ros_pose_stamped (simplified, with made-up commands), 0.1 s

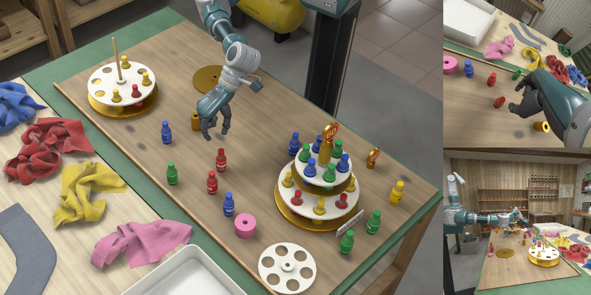R 705 73 141, 6 15 -99, 91 -41 0, 18, tips 15 23 124, 15 71 126, 6 43 74, -10 40 66, -21 39 59. Base. Camera 1490 714 1193, -53 -42 -74, -62 78 0
pose: {position: {x: 0.7055, y: 0.0727, z: 0.1406}, orientation: {x: -0.837, y: -0.541, z: -0.069, w: 0.046}}
gripper: {position: 0.0182}
thumb: {thumb_x: 0.0148, thumb_y: 0.0235, thumb_z: 0.1244}
index: {index_x: 0.0150, index_y: 0.0705, index_z: 0.1257}
middle: {middle_x: 0.0062, middle_y: 0.0430, middle_z: 0.0737}
ring: {ring_x: -0.0097, ring_y: 0.0401, ring_z: 0.0658}
little: {little_x: -0.0211, little_y: 0.0393, little_z: 0.0594}
base: {forward: 0.0000, left: 0.0000, turn_left: 0.000}

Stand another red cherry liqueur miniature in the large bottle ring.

pose: {position: {x: 0.7075, y: 0.0910, z: 0.1270}, orientation: {x: -0.837, y: -0.541, z: -0.073, w: 0.047}}
gripper: {position: 0.0185}
thumb: {thumb_x: 0.0147, thumb_y: 0.0236, thumb_z: 0.1244}
index: {index_x: 0.0149, index_y: 0.0702, index_z: 0.1257}
middle: {middle_x: 0.0058, middle_y: 0.0436, middle_z: 0.0737}
ring: {ring_x: -0.0098, ring_y: 0.0404, ring_z: 0.0655}
little: {little_x: -0.0212, little_y: 0.0386, little_z: 0.0601}
